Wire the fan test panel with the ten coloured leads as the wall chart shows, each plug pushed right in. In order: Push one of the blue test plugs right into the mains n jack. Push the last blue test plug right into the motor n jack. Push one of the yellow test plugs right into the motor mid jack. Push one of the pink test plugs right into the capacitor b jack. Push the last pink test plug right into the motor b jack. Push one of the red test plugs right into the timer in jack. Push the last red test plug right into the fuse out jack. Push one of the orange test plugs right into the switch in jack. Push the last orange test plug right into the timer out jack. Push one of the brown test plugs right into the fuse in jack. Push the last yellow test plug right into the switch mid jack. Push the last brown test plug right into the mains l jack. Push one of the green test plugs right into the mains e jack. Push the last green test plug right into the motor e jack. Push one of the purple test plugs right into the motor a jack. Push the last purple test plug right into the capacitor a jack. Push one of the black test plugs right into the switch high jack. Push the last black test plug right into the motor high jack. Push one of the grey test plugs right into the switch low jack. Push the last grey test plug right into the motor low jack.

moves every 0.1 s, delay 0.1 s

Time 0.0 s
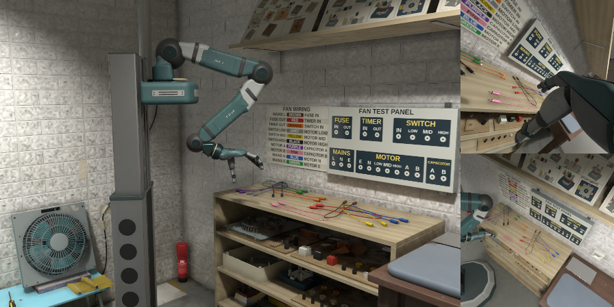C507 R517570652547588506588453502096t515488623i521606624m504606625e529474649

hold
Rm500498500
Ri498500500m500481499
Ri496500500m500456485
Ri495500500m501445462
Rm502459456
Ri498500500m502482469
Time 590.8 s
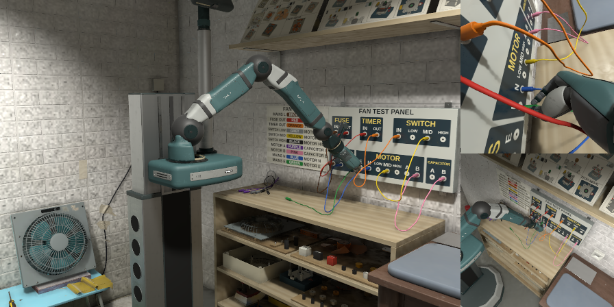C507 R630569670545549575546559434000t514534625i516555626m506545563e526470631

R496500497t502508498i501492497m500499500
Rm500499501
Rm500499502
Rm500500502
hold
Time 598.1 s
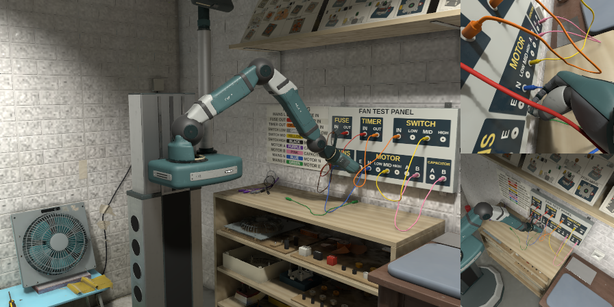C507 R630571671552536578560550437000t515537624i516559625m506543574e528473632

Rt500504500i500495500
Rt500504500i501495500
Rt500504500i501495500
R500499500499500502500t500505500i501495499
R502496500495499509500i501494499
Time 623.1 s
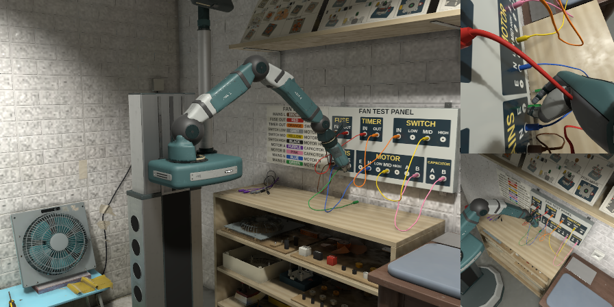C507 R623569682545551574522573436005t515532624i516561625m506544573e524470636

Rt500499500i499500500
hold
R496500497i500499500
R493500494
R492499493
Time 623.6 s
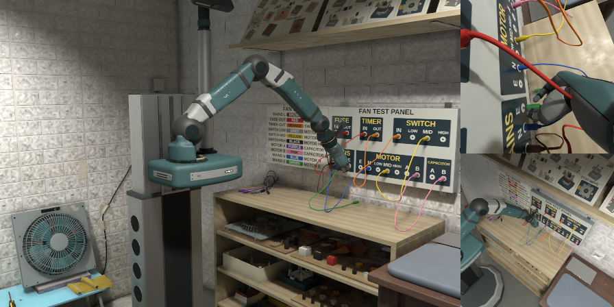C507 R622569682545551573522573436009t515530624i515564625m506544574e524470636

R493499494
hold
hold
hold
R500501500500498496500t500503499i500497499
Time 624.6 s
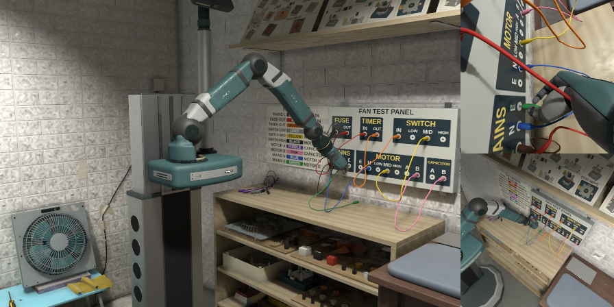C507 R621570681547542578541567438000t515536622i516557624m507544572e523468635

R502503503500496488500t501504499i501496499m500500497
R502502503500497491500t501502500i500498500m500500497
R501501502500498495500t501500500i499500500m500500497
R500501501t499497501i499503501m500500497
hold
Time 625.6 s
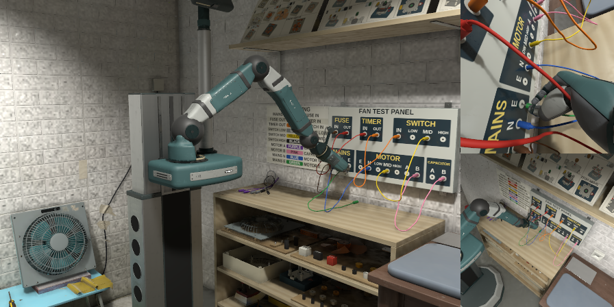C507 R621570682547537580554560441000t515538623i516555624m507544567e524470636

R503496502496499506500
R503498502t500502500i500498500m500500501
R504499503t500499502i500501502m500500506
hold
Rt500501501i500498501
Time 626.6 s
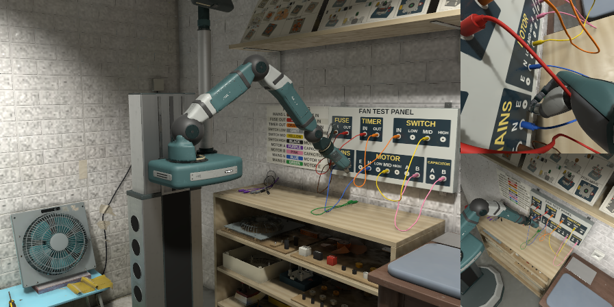C507 R623569683543543579551561439000t515538625i517554626m507544574e524470636

R495500496
R497499498
R496498494500501500500
R494497490
hold
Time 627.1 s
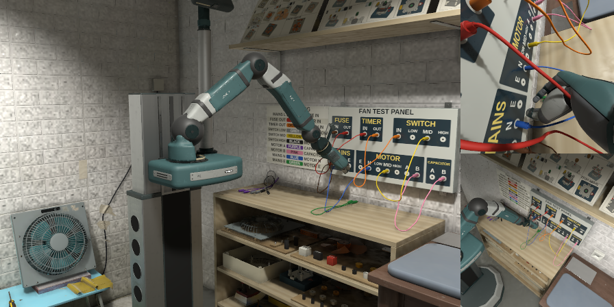C507 R620569680544543579550561438009t515530625i515564626m507544574e523468635

R498499498
hold
hold
hold
hold
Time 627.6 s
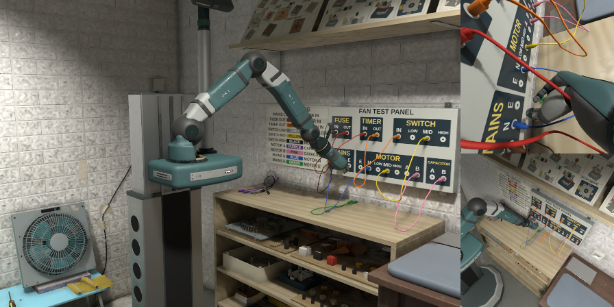C507 R619569679544543578550560438009t515530625i515564626m507544574e522467634

R498502492502503500500i500499500
R494505482504507501500
R487506472506509502500
R480507465505510502500
R474505462503509502500
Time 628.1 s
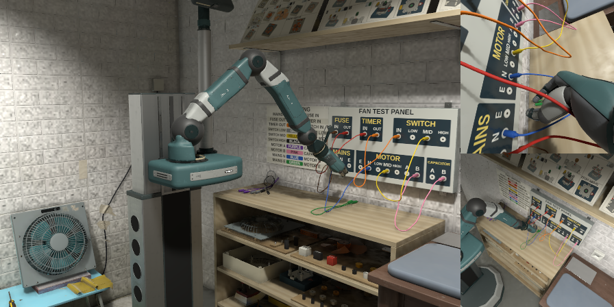C507 R615571670552539576543565437008t515530625i515563626m507544574e521465632

R470503462501507502500
R467500463498504503500
R466498464496502504500
R466497467493499504500
R468498471490495503500
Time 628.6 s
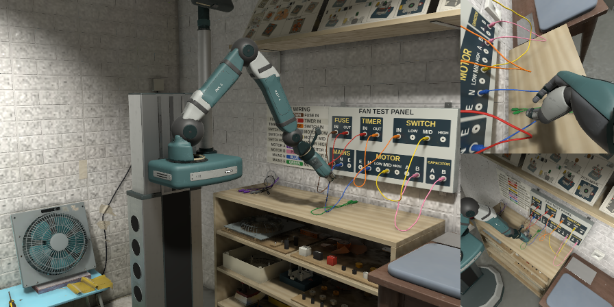C507 R598571650556544570533566433008t515530625i515563626m507544574e514457624

R475499480489491502500
R482501489489489501500
R488501494490490501500
R492501496493492501500
R496500498496495500500
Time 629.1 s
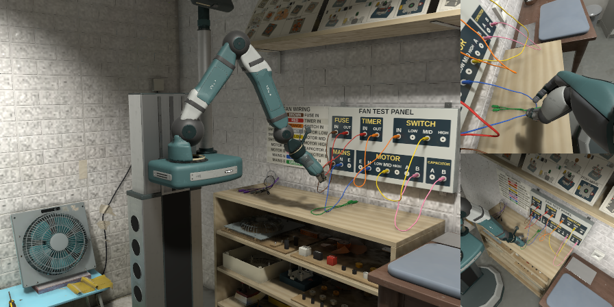C507 R587572642544558569543553427008t515530625i515563626m507544574e507451619

hold
hold
hold
hold
hold
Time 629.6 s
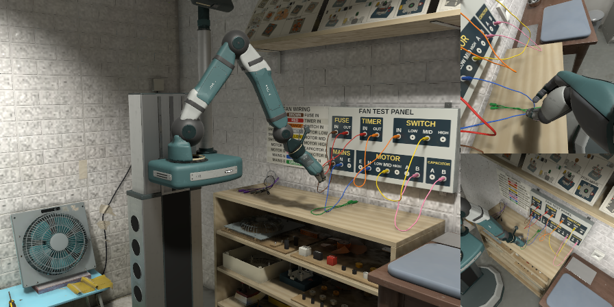C507 R586572642542560568545552427008t515530625i515563626m507544574e506451619

hold
hold
R500501500i500501500
R499505501498497499500t500496500i500504500
R498509502495493497500
R497513503493489495500t500497500
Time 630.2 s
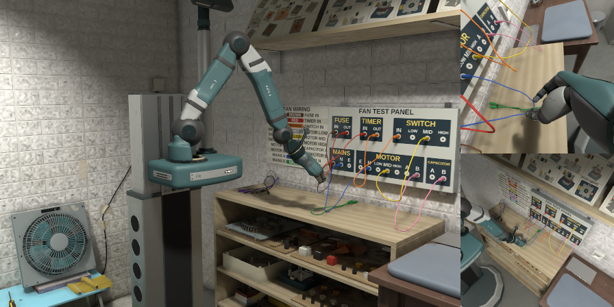C507 R586574642540561568548549428011t515528625i515565626m507544574e507451619

R496517504491487494500
R496519505490486494500
R496520506489486494500
R495520506489485493500
R495520505489486493500
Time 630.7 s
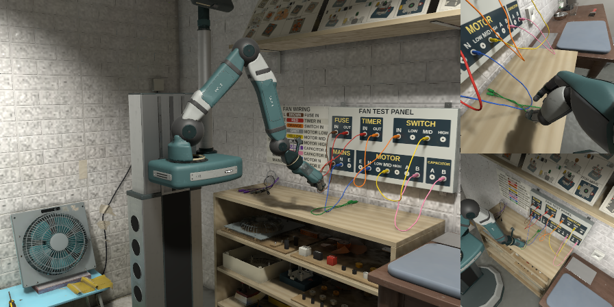C507 R583584644530569565570530435014t515526625i515567626m507544574e515457621

R496519505489486493500
R496519506488486493500
R495518506489487493500
R495517505490488493500
R496514504492490495500
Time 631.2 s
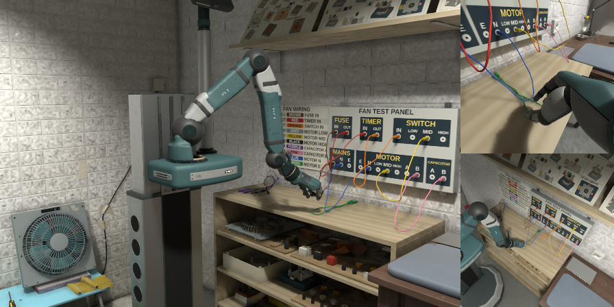C507 R581594647524579557587507452014t515526625i515567626m507544574e524465625

R498510503494493497500
R499505502497497498500
hold
hold
R509507502
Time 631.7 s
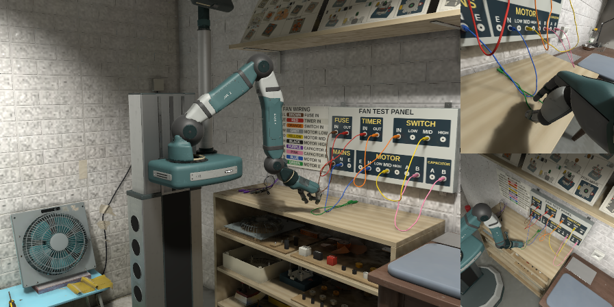C507 R580598648523582552591500459014t515526625i515567626m507544574e527470626

R517516503
R514520502
R506519500
R501511499
hold
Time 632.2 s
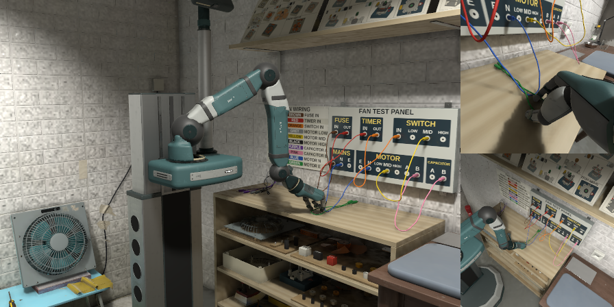C507 R585606649523582552591500459014t516526625i515566626m507544574e533477627

Ri500501500
hold
Rt499506500i500494500
hold
Ri500494500
Rt499506500i501493500
Ri501493500
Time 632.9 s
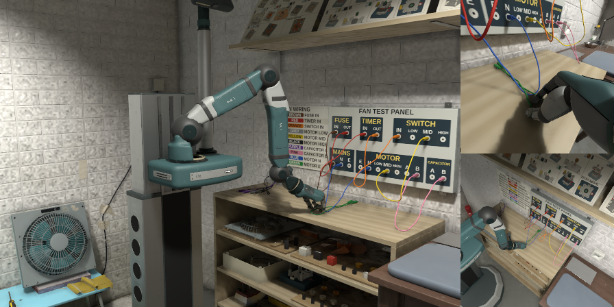C507 R585606649524582552591500459007t516530625i515562626m507544574e533478628

Rt499506500i501493500
Rt499507499i501493499
Rt499507499i501493498
Rt499507499i501493498
hold
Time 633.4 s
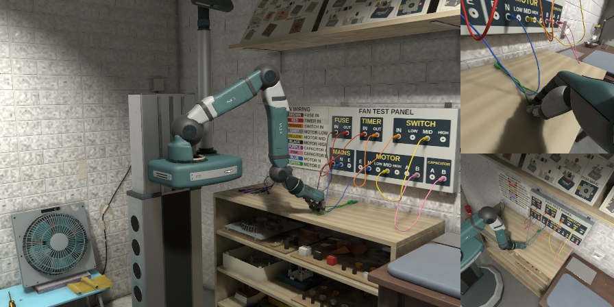C507 R585606649523582552591500459000t517536625i517552626m507544574e533478628

Rt498507499
Rt499508498
Rt500519493i503484493m500500498
Rt501528487i505474487m500500497
R501499499t502530486i505471485m500500497
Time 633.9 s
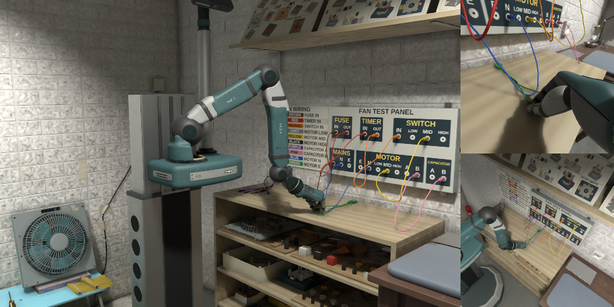C507 R585606649523582552591500459000t517540625i518551626m507544573e533478628

R501491498i503472485m500500497
R502484497500501500500t502527487i505473486m500500497
R503479496t502520492i504480491m500500497
R502481497t501513495i503487495m500500497
R501489498i502487495m500500497
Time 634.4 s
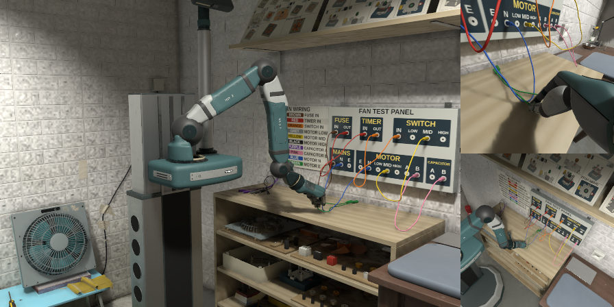C507 R586601648524582552591500458000t515541624i517550625m507544568e530473626

Ri501486494m500500497
Rt500515495m500500497
hold
Rm500501498
hold
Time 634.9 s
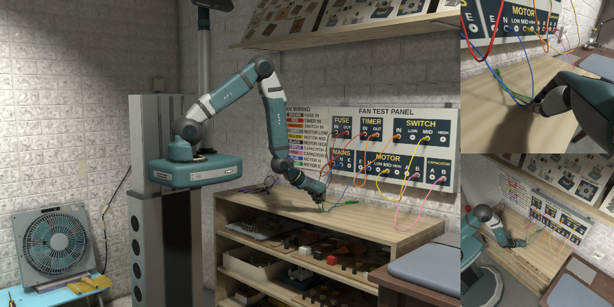C507 R586598647524582552591500458000t515542624i517551625m507544564e528471625

hold
hold
hold
hold
R504489500500500501500
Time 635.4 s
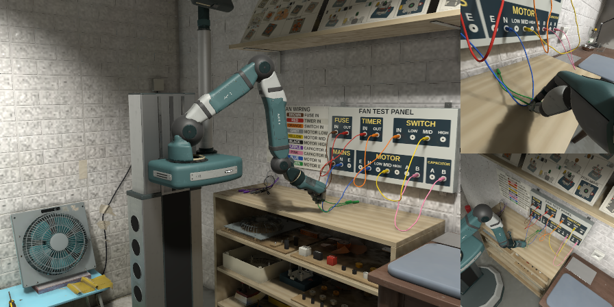C507 R586598647524582552591500458000t515542625i517551626m507545563e528471625

R509477499499500501500
R511468498499500502500
R512464499499500502500
R512462500499500502500
R511462500499500503500
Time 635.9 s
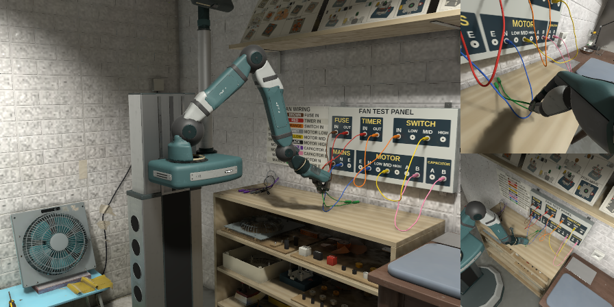C507 R591586647522583551591502458000t515542625i517551626m507545563e520461623

R509461501
R508460503499499502500
R507461503499499502500
R506461503500500502500
R505461502500500502500
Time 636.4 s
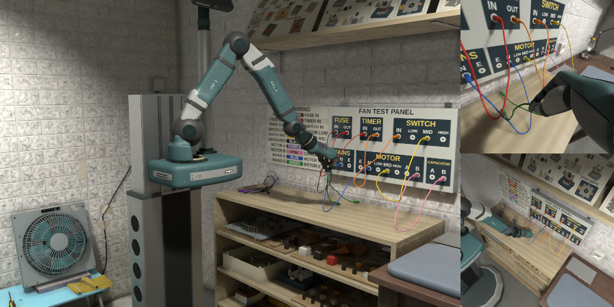C507 R596564647518585549591505458000t515542625i517551626m507545563e506451620

R504460502
R503460501500500502500
R502460501
R502460501
R502461501499499501500
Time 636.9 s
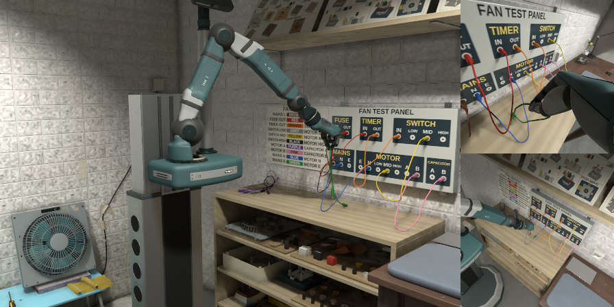C507 R598543648516586549590507458000t515542625i517551626m507545563e493444617

R502461501
R501462501500500501500
R501467501500500501500
R501475501500500501500
R500487500
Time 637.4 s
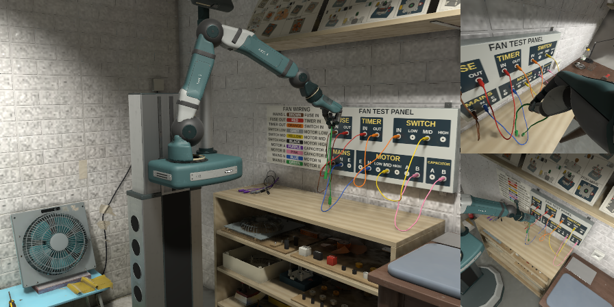C507 R598523648514586549591508458000t515542625i517551626m507545563e484442615

R500496500
hold
hold
hold
hold
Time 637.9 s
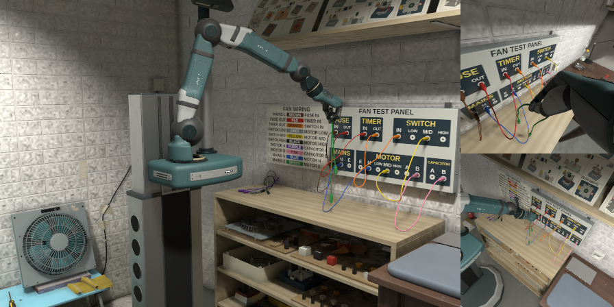C507 R598519649514586549590509458000t515542625i517551626m507545563e483441615

hold
hold
hold
R500499500
hold
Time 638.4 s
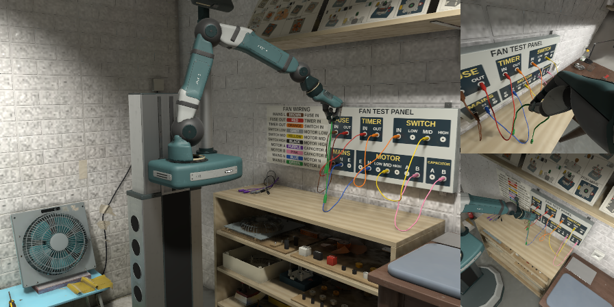C507 R598519649514586549590509458000t515542625i517551626m507545563e483441615

hold
hold
hold
hold
hold
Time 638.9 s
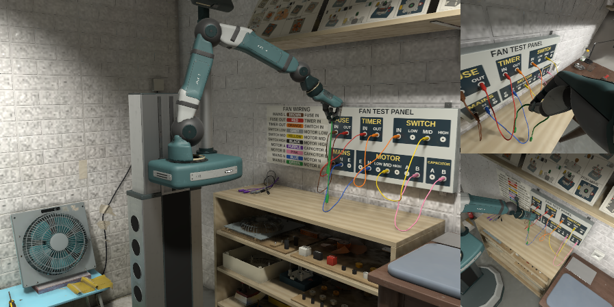C507 R599519649514586549590509458000t515542625i517551626m507545563e483441615

hold
hold
hold
hold
hold
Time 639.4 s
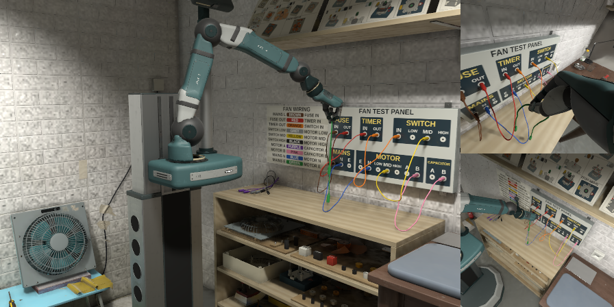C507 R599519649514586549590509458000t515542625i517551626m507545563e483441615

hold
hold
hold
hold
hold
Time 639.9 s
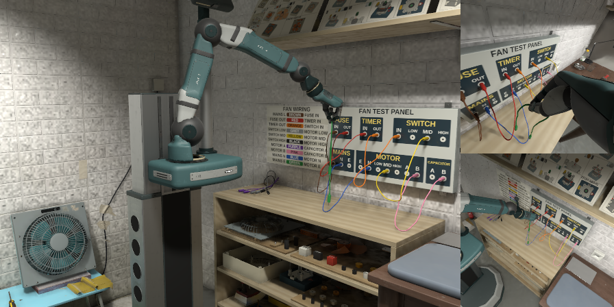C507 R599519649514586549590509458000t515542625i517551626m507545563e483441615

hold
hold
hold
hold
R503498491500501500500
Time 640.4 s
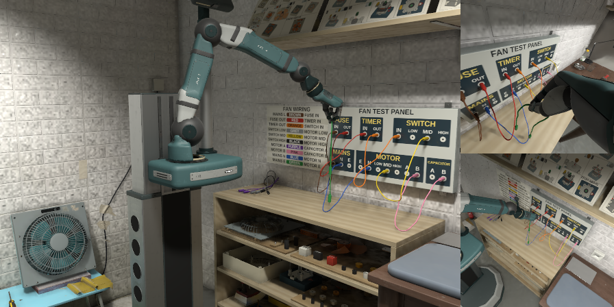C507 R599519649514586549590509458000t515542625i517551626m507545563e483441615

R506496481499503500500
R507495476499504500500
R508494476499504500500
R510495476499504500500
R512497477498503500500
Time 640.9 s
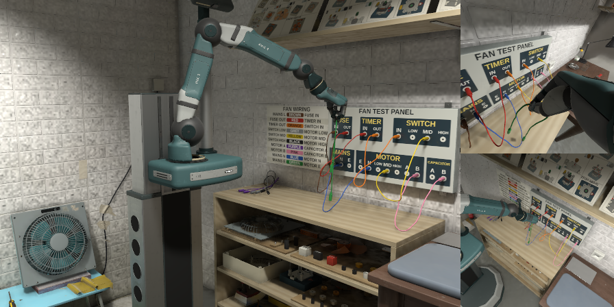C507 R602517640516587547588508454000t515542625i517551626m507545563e483441614

R514499477498503500500
R515501478499503500500
R517501479499503499500
R517501479499503499500
R517501480499503500500
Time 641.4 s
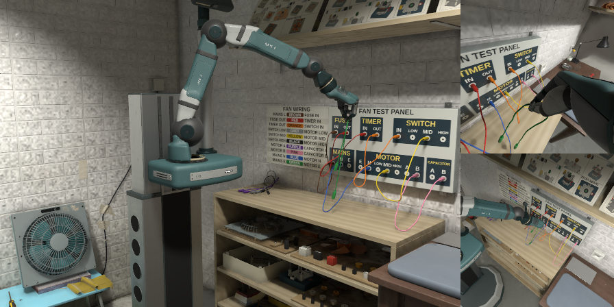C507 R609517628519588544585507448000t515542625i517551626m507545563e489443613

R517502480499503500500
R518502480499503500500
R517501480499502499500
R517502480499502499500
R517502480499502500500
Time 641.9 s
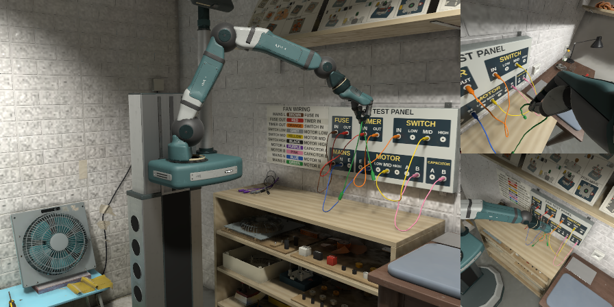C507 R619518618521589541583506444000t515542625i517551626m507545563e497446611

R516501481499502500500
R513502484499502500500
R503509496
R491517507500499499500
R482520515500498499500
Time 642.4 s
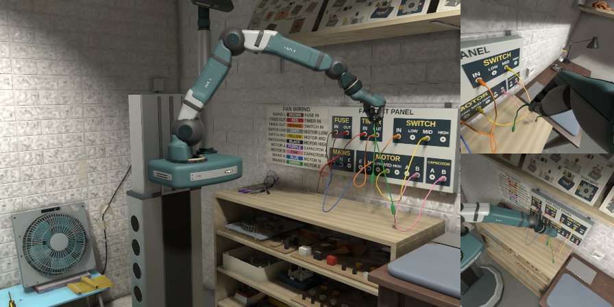C507 R626520610522589539581506442000t515542625i517551626m507545563e504449609

R477519518500497500500
R473517520500497501500
R472514521501497502500
R471512522501497502500
R470511521501497502500
